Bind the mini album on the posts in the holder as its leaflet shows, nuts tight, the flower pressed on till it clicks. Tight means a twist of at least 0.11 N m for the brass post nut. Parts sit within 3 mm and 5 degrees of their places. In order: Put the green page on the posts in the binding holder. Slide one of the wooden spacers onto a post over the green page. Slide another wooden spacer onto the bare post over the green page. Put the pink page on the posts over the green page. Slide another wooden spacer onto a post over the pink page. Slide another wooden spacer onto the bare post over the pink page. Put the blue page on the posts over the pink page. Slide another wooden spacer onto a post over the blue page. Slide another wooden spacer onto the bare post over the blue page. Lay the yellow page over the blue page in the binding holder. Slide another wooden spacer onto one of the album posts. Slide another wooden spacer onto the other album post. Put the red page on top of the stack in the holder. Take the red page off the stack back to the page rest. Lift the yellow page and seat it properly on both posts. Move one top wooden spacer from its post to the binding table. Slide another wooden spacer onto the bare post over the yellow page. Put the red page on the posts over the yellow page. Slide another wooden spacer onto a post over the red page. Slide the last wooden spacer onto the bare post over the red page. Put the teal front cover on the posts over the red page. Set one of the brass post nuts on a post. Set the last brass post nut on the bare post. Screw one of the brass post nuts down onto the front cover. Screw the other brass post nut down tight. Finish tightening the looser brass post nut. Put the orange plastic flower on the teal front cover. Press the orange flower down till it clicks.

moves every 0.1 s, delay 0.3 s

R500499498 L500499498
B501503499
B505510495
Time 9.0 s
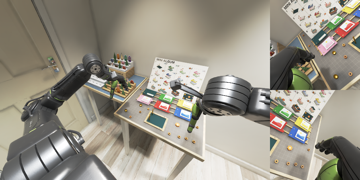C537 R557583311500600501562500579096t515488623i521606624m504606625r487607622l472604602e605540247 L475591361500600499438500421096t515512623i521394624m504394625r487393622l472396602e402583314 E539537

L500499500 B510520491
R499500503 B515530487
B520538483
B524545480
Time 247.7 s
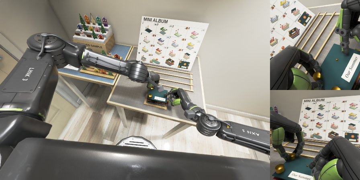C557 R540619318438566543523463590000t521544580i517548624m506544574r490540566l478539560e629577242 L522622331501600500430501428013t514468624i524440625m506440625r490457556l478458551e430553317 E505557

R499504499
Ri499503501
hold
hold
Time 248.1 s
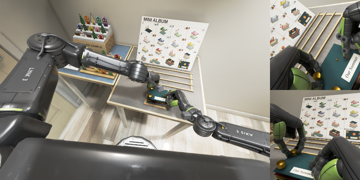C557 R539623318438566543523463590000t521544580i517548624m506544574r490540566l478539560e628580243 L522622331501600500430501428013t514468624i524440625m506440625r490457556l478458551e430553317 E505557

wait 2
Lt501496499i499503499m500501500
Ri500501500 Lt500499500i500500501m500500501
Lt500502500i500498500m500498500
Lt500504500i500496500m500496500
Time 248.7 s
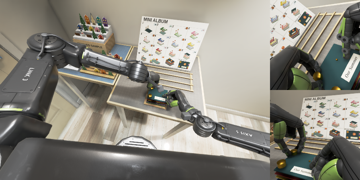C557 R539623318438565543523462590000t521544580i517549625m506544574r490540566l478539560e628580243 L522622331501600501430501428014t515468624i524439625m507440625r490457556l478458551e430553317 E505557

R499502500i501496499 Lt500507500i500493499m500492499r500501502l500501501
L499500499t500508500i500493500m500493500r501504504l501502505
Ri499501500 L499500499t500508500i500496500r500501505l501501503
Ri500499499 Lr500501503l501501505
L499499499500490500500t500505500r500499504l501501504
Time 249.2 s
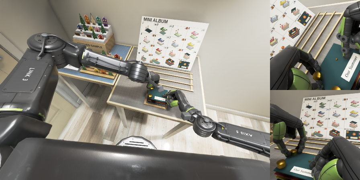C557 R539623318438565543523462590000t521544580i517549625m506544574r490540566l478539560e628580243 L522622331501600500430501428019t515470624i524436625m507437625r490457556l478458551e430553317 E505557

Ri499500500 L499499500500470500500t501504501e521504503
Ri500494498 L499499500500457500500r500499503l500500502
Ri501493497 L499498500500453500500t501501501r500500502
Ri501495498 L499498501500452500500t501499500l500500501e540511500
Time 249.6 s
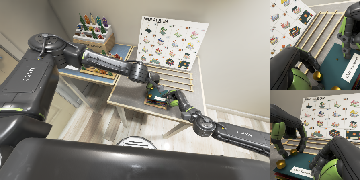C557 R539623318438565544523462590000t521544580i518548624m506544574r490540566l478539560e628580243 L522622331501600500435501424032t515478624i524431625m507431625r490459562l479460557e431553317 E505557

Ri501495498 L498498501500451500500t500496500r500501501
Ri501495498 L498498500500451500500t500496500r500501501
Ri501494498 L498499499500452500500e538514493
Ri501492497 L498498498500463501500t500498500
